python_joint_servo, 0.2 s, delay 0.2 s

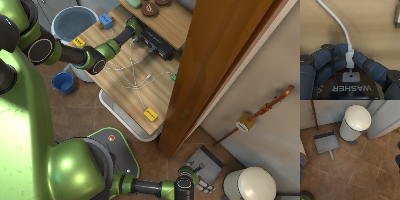R joints 37 -15 119 37 -95 41, 438 -381 142, 59 -26 -76, 0 -95 32, 126, tips 0 -75 146, 12 74 147, -12 74 147. L joints 21 21 67 -39 -81 -98, 545 468 46, -1 -1 -100, -16 99 0, 6, tips 0 12 145, 12 -11 146, -12 -10 146. Torso joints 677. Base. Camera 180 -324 1271, 19 31 -93, 87 -49 2
right.servo_j([0.648, -0.260, 2.083, 0.651, -1.656, 0.717])
right.gripper.move(0.126)
right.move_thumb(0.000, -0.075, 0.146)
right.move_index(0.012, 0.074, 0.147)
right.move_middle(-0.012, 0.074, 0.147)
left.servo_j([0.358, 0.365, 1.165, -0.689, -1.420, -1.704])
left.gripper.move(0.006)
left.move_thumb(0.000, 0.012, 0.145)
left.move_index(0.012, -0.011, 0.146)
left.move_middle(-0.012, -0.010, 0.146)
torso.move(0.677)
base.move(0.000, 0.000, 0.000)

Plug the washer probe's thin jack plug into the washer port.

left.servo_j([0.357, 0.405, 1.108, -0.691, -1.403, -1.698])
left.gripper.move(0.000)
left.move_thumb(0.000, -0.002, 0.139)
left.move_index(0.012, 0.002, 0.140)
left.move_middle(-0.012, 0.002, 0.141)
